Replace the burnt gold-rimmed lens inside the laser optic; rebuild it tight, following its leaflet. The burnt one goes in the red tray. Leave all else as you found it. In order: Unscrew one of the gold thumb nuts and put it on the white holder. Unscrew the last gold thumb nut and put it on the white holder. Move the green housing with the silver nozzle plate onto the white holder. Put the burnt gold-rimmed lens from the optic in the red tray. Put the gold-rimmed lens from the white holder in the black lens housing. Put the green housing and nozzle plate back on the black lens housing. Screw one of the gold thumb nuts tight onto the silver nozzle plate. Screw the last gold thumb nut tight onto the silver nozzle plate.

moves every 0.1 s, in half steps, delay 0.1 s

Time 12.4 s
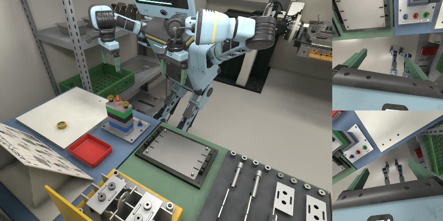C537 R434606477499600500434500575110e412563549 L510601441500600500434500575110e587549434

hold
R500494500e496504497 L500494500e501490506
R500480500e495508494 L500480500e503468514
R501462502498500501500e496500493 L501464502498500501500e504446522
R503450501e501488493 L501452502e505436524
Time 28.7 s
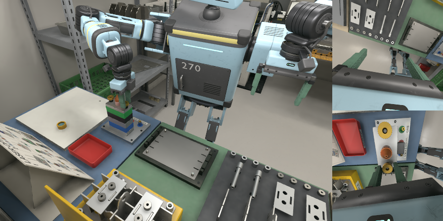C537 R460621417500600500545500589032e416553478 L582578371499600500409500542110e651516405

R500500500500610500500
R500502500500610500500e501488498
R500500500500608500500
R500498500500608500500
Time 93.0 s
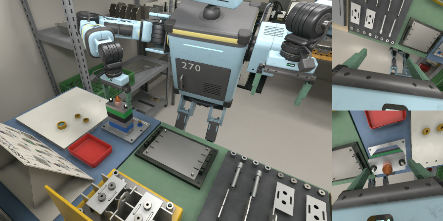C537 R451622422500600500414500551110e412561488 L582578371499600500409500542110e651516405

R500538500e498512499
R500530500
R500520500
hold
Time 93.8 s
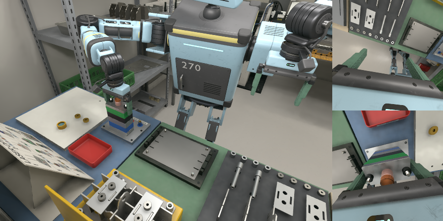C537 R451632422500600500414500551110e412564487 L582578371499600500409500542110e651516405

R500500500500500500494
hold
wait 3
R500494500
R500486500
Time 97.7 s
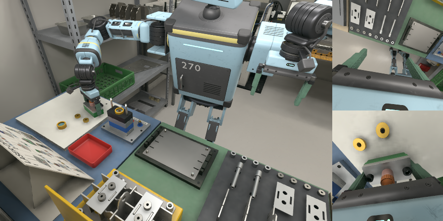C537 R408658456499600500428500569104e414575527 L582578371499600500409500542110e651516405

R500504500500502500510
hold
hold
hold
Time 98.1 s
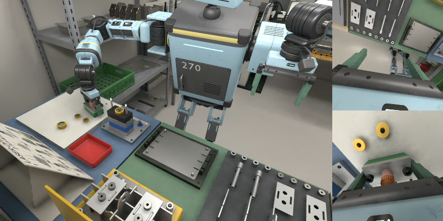C537 R408659456499600500429500570110e414575527 L582578371499600500409500542110e651516405

hold
R500492503
R500480503
R500464500
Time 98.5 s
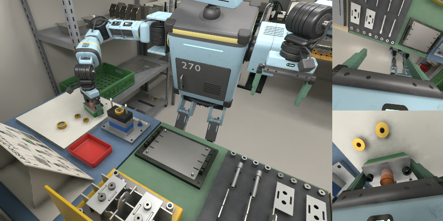C537 R408658456499600500429500570110e414575527 L582578371499600500409500542110e651516405

R500448497500502500500
R501436498500512500500
R502428497500528500500
R514420488501542498500
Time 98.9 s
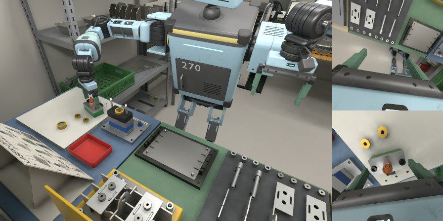C537 R408646456499600500434500575110e415574531 L582578371499600500409500542110e651516405

R527414478501552498460
R544420463500556500460
R560430453500558500460
R571448444501556498462
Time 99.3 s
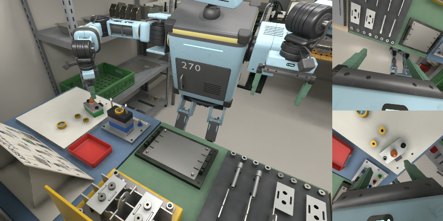C537 R416628450499600499468500595082e414572528 L582578371499600500409500542110e651516405

R579460437501554498500e482476422
R582468437501552498500e488470412
R580468436500552500500
R577470441500550500500
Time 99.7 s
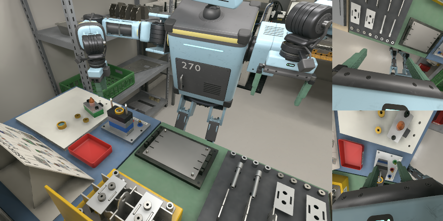C537 R433619436499600500508500600051e411567512 L582578371499600500409500542110e651516405

R571472444500546500500
R560476453498538499500
R548486464500532497500e509482443
R530504478500526500500e507488462
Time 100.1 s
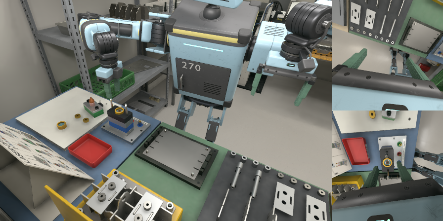C537 R448613425500600500539500592051e411562494 L582578371500600500409500542110e651515405

R515520487500520500500e502500481
R506530495498512499500e501510493
R500534500e499512502
R499530502
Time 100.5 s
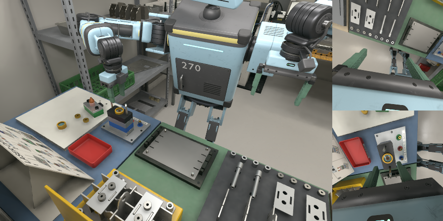C537 R451618422500600500551500586051e412562488 L582578371499600500409500542110e651516405

R500520500
R500510500
R500504500
hold
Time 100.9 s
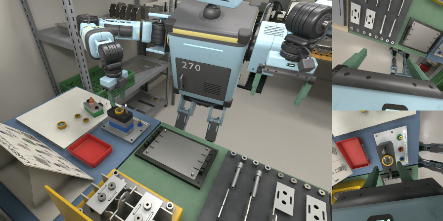C537 R451622422500600500551500586051e412563488 L582578371499600500409500542110e651515405

hold
hold
R500506500
R500514500
R500528500
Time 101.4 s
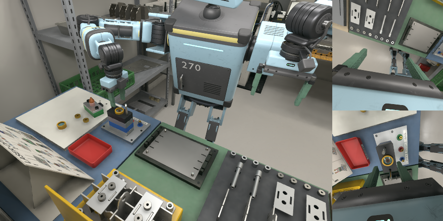C537 R451623423500600500551500586051e412564488 L582578371499600500409500542110e651515405

R500540500
R500542500
R500538500
R500528500
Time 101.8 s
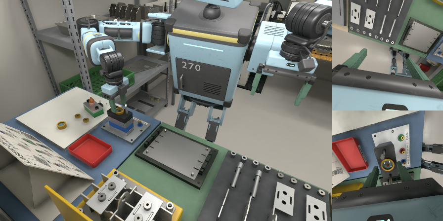C537 R451631423500600500551500586051e411567488 L582578371499600500409500542110e651515405

R502518501
R500508500
hold
hold
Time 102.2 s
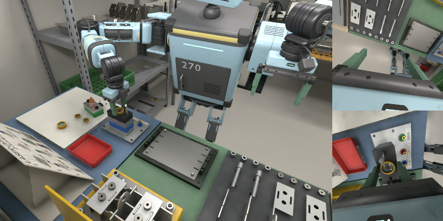C537 R451634423500600500551500586051e411569487 L582578371499600500409500542110e651515405

R500500500500500500497
hold
R500500500500500500497
hold
R500500500500500500497
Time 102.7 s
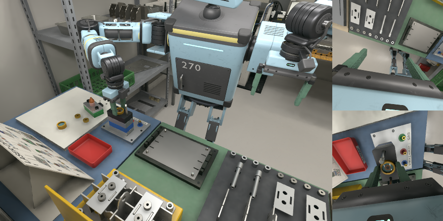C537 R451634423500600500551500586045e411569487 L582578371499600500409500542110e651515405

hold
R500500500500500500497
hold
R500500500500500500497
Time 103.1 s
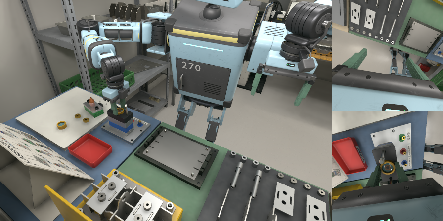C537 R451634423500600500551500586040e411569487 L582578371499600500409500542110e651515405

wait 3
R500494500
R500486500
R500472500500498500500
R498462499500492500500
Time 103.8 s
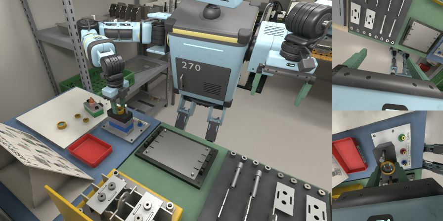C537 R451632423500600500551500586039e411568488 L582578371499600500409500542110e651515405

R492464491500484500500
R485474481500480500500e503484490
R475490468500478500500e505488481
R465508457500476500500
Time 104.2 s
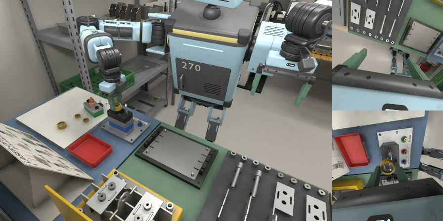C537 R448626420500600500539500592039e412565487 L582579371500600500409500542110e651516405

R456520446500472500500
R448528437499468502500
R441530429499464502500
R439532425499462502500
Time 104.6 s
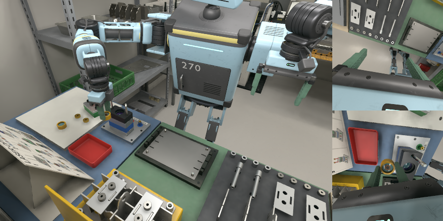C537 R438630407500600500518500598039e413566481 L582578371499600500409500542110e651516405

R443534427499462502500
R446538435499464502500e521514448
R460544451499468502500
R473550469499472502500
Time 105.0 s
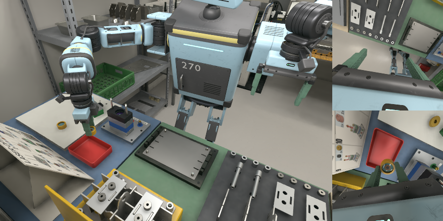C537 R426638392500600500490500599039e417570469 L582578371499600500409500542110e651516405

R488550486500478500500
R496540495500486500500
R498528499499494502500
R500518500499498502500
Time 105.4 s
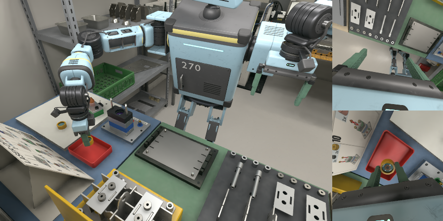C537 R423648389500600501476499597039e419575464 L582578371500600500409500542110e651516405

hold
R500502500
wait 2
R500500500
R500502500
R500508500
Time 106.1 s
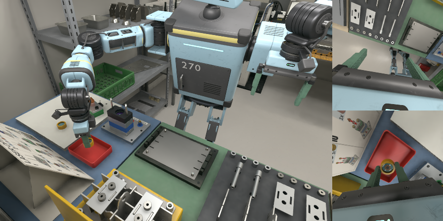C537 R423650390499600500475500597039e419576464 L582578371499600500409500542110e651516405

R499516502
R499528502
R499534502
R500538500
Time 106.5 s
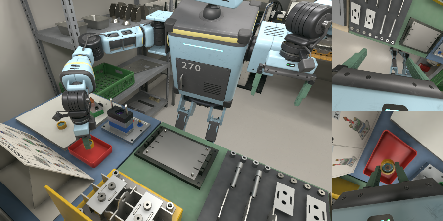C537 R423653390499600500475500597039e420578463 L582578371499600500409500542110e651516405

R500534500
R502530501
R500520500
R500510500
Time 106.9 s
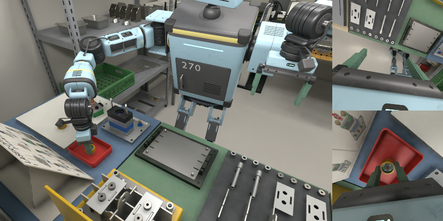C537 R423661390499600500475500597039e421582462 L582578371499600500409500542110e651516405

hold
hold
R502504501500500500509
hold
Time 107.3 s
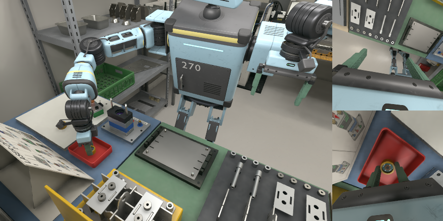C537 R423662390499600500475500597039e421582462 L582578371499600500409500542110e651516405

hold
hold
R498494499
R498486499
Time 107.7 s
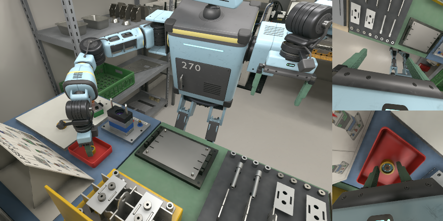C537 R423662390499600500475500597048e421582462 L582578371499600500409500542110e651516405

R500474500
R502460501
R496448502
R491442505e490468513
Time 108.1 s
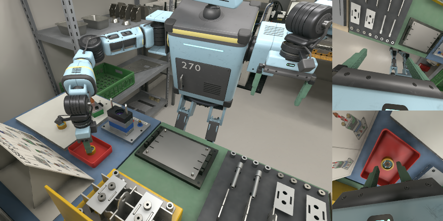C537 R423655390499600500475500597048e420580463 L582578371499600500409500542110e651516405

R478450516e487470523
R458464531e483480535
R440476545500500500503
R427484555
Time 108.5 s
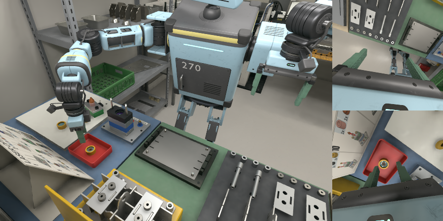C537 R416645395499600500475500597048e417574468 L582578371499600500409500542110e651516405

R419484561
R418484563
R418484560
R419484559
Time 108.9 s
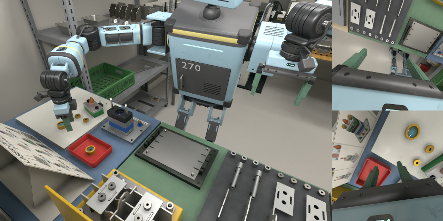C537 R399642408499600500475500597051e413573481 L582578371499600500409500542110e651516405

R424486555500500500500
R433488550
R446494539e497490520
R462504529e497498510
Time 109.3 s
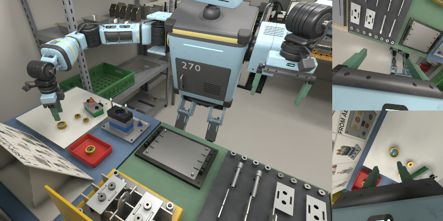C537 R383639420500600500475500597051e411573490 L582578371499600500409500542110e651516405

R478518516e499506504
R491534508
R499534502
R500526500
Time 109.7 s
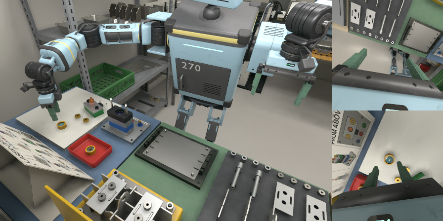C537 R379644423500600500475500597051e411573492 L582578371499600500409500542110e651516405

R501514498
R500508500
hold
hold
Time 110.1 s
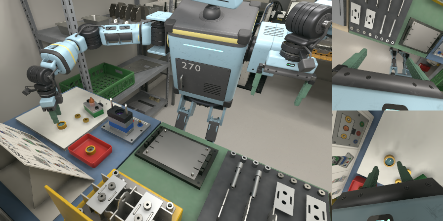C537 R379647423499600500475500597051e411575491 L582578371499600500409500542110e651516405

hold
R500506500
R502512501
R501524506
R501536508
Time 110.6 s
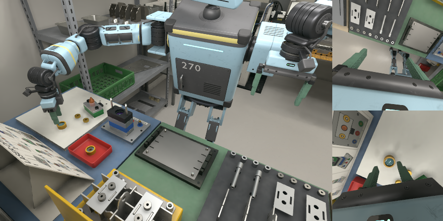C537 R379649423499600500475500597051e411575491 L582578371499600500409500542110e651516405

R502540507
R502534504
R500526503
R500518500
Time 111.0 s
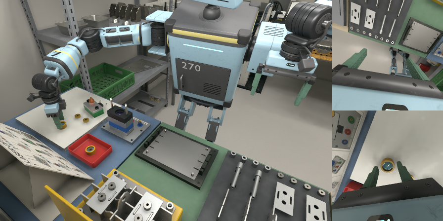C537 R380657425499600500475500597051e411578491 L582578371499600500409500542110e651516405

hold
hold
R500500500500500500497
hold
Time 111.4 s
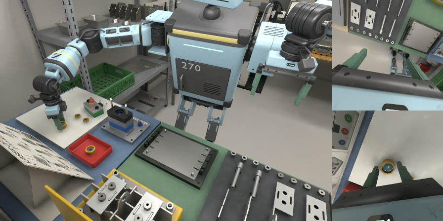C537 R380658425499600500475500597050e411579491 L582578371499600500409500542110e651516405

R500500500500500500497
hold
R500500500500500500497
hold
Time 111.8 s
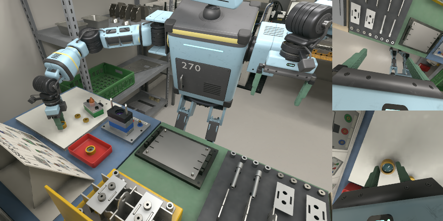C537 R380658425499600500475500597042e411579491 L582578371499600500409500542110e651516405

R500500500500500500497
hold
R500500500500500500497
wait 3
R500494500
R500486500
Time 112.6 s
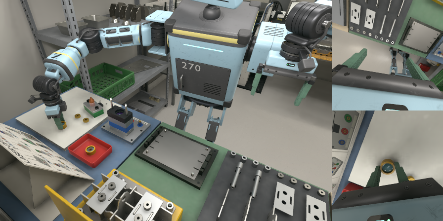C537 R380658425499600500475500597039e411579491 L582578371499600500409500542110e651516405

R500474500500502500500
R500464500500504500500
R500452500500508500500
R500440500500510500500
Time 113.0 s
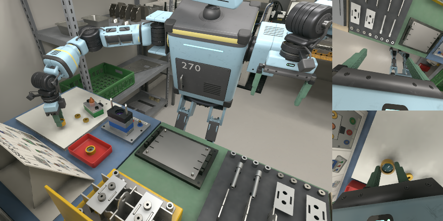C537 R380653425499600500477500597039e411577492 L582578371499600500409500542110e651516405

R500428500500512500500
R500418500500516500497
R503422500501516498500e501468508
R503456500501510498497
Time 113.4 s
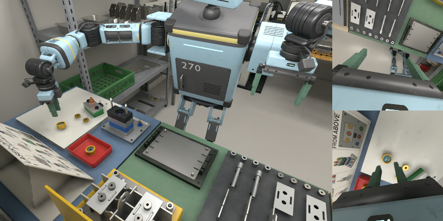C537 R380638425499600500486500599034e410572495 L582578371499600500409500542110e651516405

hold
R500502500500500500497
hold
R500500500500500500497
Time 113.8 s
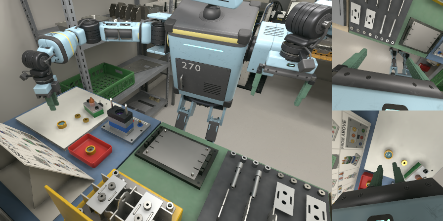C537 R380632425500600500491500600028e410570495 L582578371499600500409500542110e651516405

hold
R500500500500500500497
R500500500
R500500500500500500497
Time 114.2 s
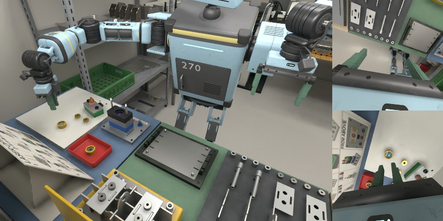C537 R380632425500600500491500600021e410570495 L582578371499600500409500542110e651516405

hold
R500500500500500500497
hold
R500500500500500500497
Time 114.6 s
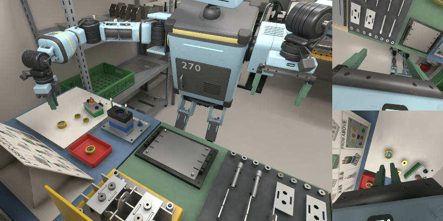C537 R380632425500600500491500600016e410570495 L582578371499600500409500542110e651516405

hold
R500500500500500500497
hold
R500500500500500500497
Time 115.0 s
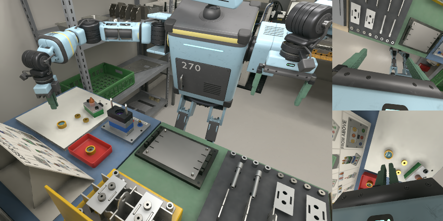C537 R380632425500600500491500600009e410570495 L582578371499600500409500542110e651516405

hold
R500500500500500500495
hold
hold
